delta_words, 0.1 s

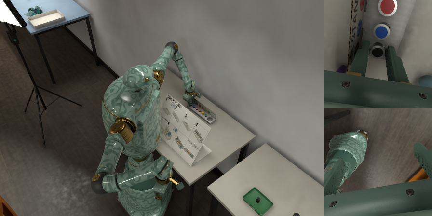R -29 1170 651, 0 100 0, -34 0 -94, 110. L 181 1507 1597, 12 99 7, -78 14 -61, 27. Base. Camera 1541, -2 70 72, 100 3 0

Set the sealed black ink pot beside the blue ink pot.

R right 0 L down 1 open 10 B500500500
